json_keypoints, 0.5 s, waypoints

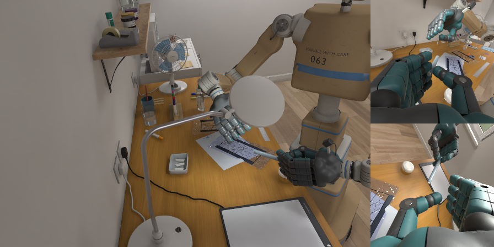R 558 -180 222, 28 77 -57, 80 14 59, 17, tips 0 11 166, 43 54 184, 14 54 184, -14 54 184, -43 54 184. L 587 23 191, 7 -98 -20, -99 -10 11, 0, tips 0 15 179, 43 -11 183, 14 -11 183, -14 -11 183, -43 -11 183. Camera 1360 292 882, -60 -59 -54, -64 76 -11
{"right": {"points": [523.5, -272.4, 290.3, 542.8, -182.1, 211.5, 572.3, -177.0, 233.3], "thumb": [0.0, 11.1, 165.5], "index": [42.7, 54.0, 184.1], "middle": [14.2, 54.0, 184.1], "ring": [-14.2, 54.0, 184.1], "little": [-42.7, 54.0, 184.1]}, "left": {"points": [578.8, 140.7, 215.1, 577.6, 22.4, 192.4, 597.4, 24.4, 190.2], "thumb": [0.0, 14.6, 178.6], "index": [42.7, -11.2, 183.3], "middle": [14.2, -11.3, 183.3], "ring": [-14.2, -11.2, 183.3], "little": [-42.7, -11.1, 183.3]}}

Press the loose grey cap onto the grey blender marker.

{"right": {"points": [526.6, -268.3, 296.7, 555.9, -193.0, 206.0, 562.3, -170.0, 235.0], "thumb": [0.0, 10.5, 165.6], "index": [42.7, 54.1, 184.1], "middle": [14.2, 54.1, 184.1], "ring": [-14.2, 54.1, 184.1], "little": [-42.7, 54.1, 184.1]}, "left": {"points": [584.7, 127.3, 239.0, 580.0, 14.1, 198.1, 600.0, 14.7, 199.0], "thumb": [0.0, -4.0, 169.7], "index": [42.7, -2.6, 179.8], "middle": [14.2, -3.6, 179.8], "ring": [-14.2, -3.6, 179.8], "little": [-42.7, -2.6, 179.8]}}
